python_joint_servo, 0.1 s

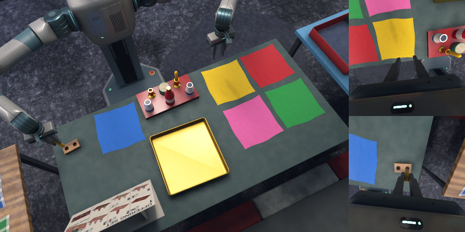R joints 99 70 -101 102 -87 87 -148, 553 -484 145, 1 0 -100, 0 -100 0, 17. L joints 86 75 -70 115 96 -105 41, 484 458 227, 1 0 -100, 0 -100 0, 44. Torso joints 679. Base. Camera 1146 -39 1274, -38 13 -92, 41 91 -4
right.servo_j([1.735, 1.226, -1.755, 1.779, -1.524, 1.522, -2.591])
right.gripper.move(0.017)
left.servo_j([1.502, 1.307, -1.219, 2.008, 1.669, -1.828, 0.709])
left.gripper.move(0.044)
torso.move(0.679)
base.move(0.000, 0.000, 0.000)

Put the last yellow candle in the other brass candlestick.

right.servo_j([1.814, 1.201, -1.746, 1.846, -1.474, 1.592, -2.499])
right.gripper.move(0.013)
left.servo_j([1.502, 1.306, -1.219, 2.007, 1.669, -1.828, 0.708])
